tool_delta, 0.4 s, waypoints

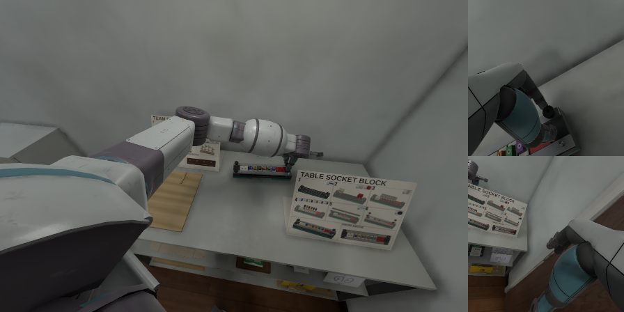R 465 142 -285, 0 100 0, 56 0 83, 119, tips 21 -14 152, 30 130 154, 6 130 154. L 303 656 604, -1 100 -3, -6 -3 -100, 19, tips 21 -32 153, 22 -87 155, 9 -55 92. Base. Head 34 44. Camera 730, 0 70 72, 100 0 0

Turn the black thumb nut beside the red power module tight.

R500500500500500500500t500500500i500500500m500500500 L522527500503500500497t500500500i501506499m500500500 B500500500
